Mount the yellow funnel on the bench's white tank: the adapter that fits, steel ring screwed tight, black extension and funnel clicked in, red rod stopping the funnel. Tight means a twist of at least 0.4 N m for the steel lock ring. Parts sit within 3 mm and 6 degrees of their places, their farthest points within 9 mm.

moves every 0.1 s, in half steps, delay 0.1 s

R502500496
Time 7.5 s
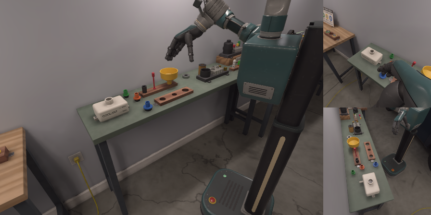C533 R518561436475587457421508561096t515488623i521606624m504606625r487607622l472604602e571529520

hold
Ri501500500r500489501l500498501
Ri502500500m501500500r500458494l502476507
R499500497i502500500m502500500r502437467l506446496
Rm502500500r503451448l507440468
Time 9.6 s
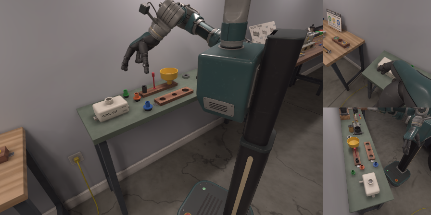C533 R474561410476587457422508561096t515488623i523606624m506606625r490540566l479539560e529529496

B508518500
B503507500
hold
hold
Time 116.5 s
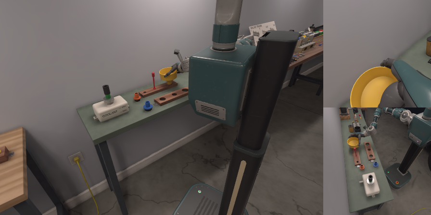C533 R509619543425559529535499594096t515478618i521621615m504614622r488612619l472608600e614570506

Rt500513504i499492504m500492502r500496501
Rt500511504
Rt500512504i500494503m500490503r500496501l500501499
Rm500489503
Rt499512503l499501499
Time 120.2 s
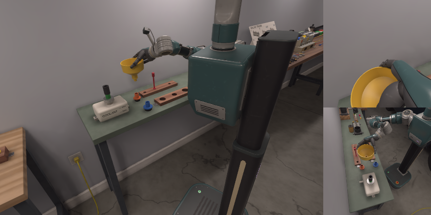C533 R458580485418557490491503599096t515482620i521615618m504613623r488611619l472604602e557584513

R411468441499482502500e413490473
R411470441499482502500e419486471
R410470443499482502500e426484470
R417476446499484502500e432486466
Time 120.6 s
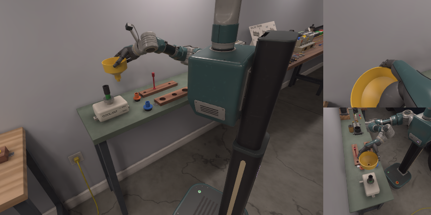C533 R438573472420555479477504597096t515482620i521615618m504613623r488611619l472604602e538582507

R444498463499488502500e462498478
R474518481
R494518495
hold
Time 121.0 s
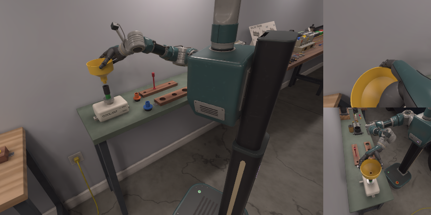C533 R425572464421555472469504595096t515482620i521615618m504613623r488611619l472604602e528581502

hold
hold
hold
R501504498
R502510501499500502500
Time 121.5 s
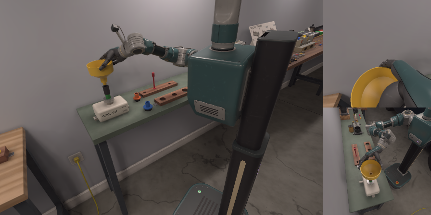C533 R425574464421555472469505595096t515482620i521615618m504613623r488611619l472605602e528582501

R500512500
R501514498
R502516496
R502516496
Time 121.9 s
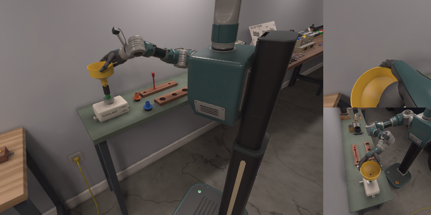C533 R425577465421554471469505595096t515481619i521615618m504613623r488611619l472605602e529584502

R501516498t498509502r501492503
R499514497
R500508496
R502502496r501490503
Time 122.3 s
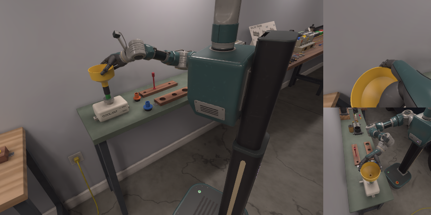C533 R425580465421554471469505595096t515482620i521615618m504613623r487611620l472605602e530586501

hold
hold
R500502496t497511503i499492503m501487502
R500506496t497515503i499489503m501485502r501489503
R499512497t497516503
